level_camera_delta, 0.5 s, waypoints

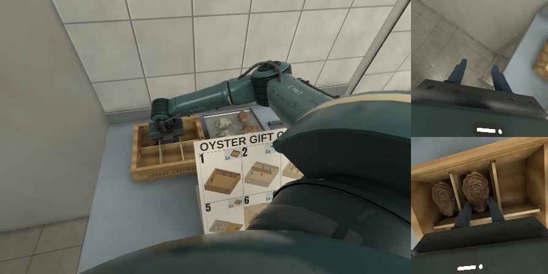R -137 537 504, -6 94 33, 98 -1 21, 37. L -466 372 110, -31 82 49, 84 -1 54, 56. Base. Head -42 46. Camera 576, 0 72 70, 100 0 0

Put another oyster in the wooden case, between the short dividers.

R501511499500500500490 L500499500 B501500500
